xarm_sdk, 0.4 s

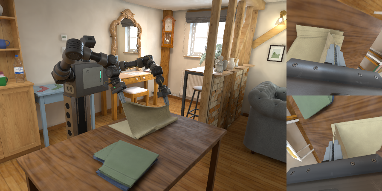R 595 -147 223, 50 -5 -86, -86 10 -50, 3. L 701 281 117, 44 -5 -90, 89 -10 44, 4. Base. Camera 1380 -1048 612, -55 79 -28, 82 58 3
right.set_servo_cartesian([594.5, -147.5, 222.5, -149.8, 0.2, -96.3])
right.set_gripper_position(24)
left.set_servo_cartesian([701.1, 280.8, 116.8, 153.8, 0.0, 83.7])
left.set_gripper_position(34)
base.move(0.0, 0.0, 0.0)

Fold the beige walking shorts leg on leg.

right.set_servo_cartesian([542.8, -140.9, 176.3, -146.0, -0.1, -96.2])
right.set_gripper_position(39)
left.set_servo_cartesian([678.8, 284.5, 95.3, 146.8, -0.2, 83.7])
left.set_gripper_position(0)
base.move(-0.1, 0.0, 0.0)
